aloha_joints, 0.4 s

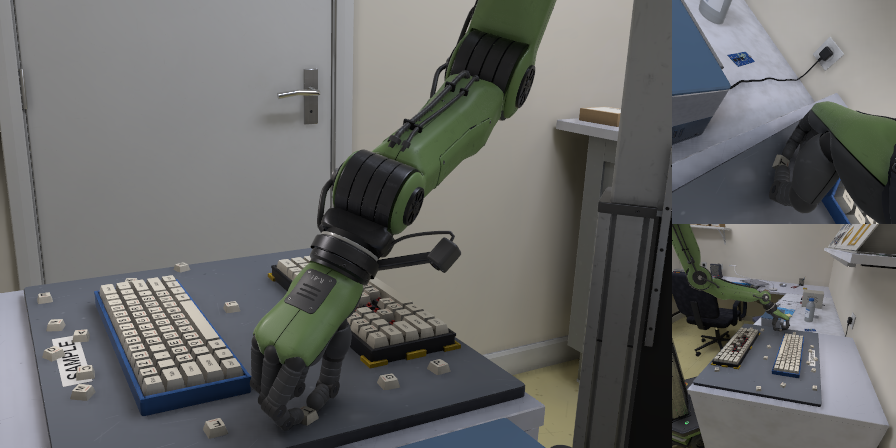R joints 6 14 71 -41 12, 501 -311 11, -2 -12 -99, 98 -19 1, 5, tips 18 31 106, 18 58 108, 7 43 71, -10 41 63. Torso joints 930. Base. Camera 1012 -25 364, -86 -42 -28, -44 90 1
[0.096, 0.247, 1.237, -0.716, 0.205, 0.05, 0.018, 0.031, 0.106, 0.018, 0.058, 0.108, 0.007, 0.043, 0.071, -0.010, 0.041, 0.063, 0.930, 0.000, 0.000, 0.000]

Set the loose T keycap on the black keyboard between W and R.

[0.083, 0.251, 1.270, -0.722, 0.203, 0.02, 0.018, 0.033, 0.105, 0.019, 0.056, 0.107, 0.007, 0.043, 0.069, -0.010, 0.042, 0.061, 0.930, 0.000, 0.000, 0.000]
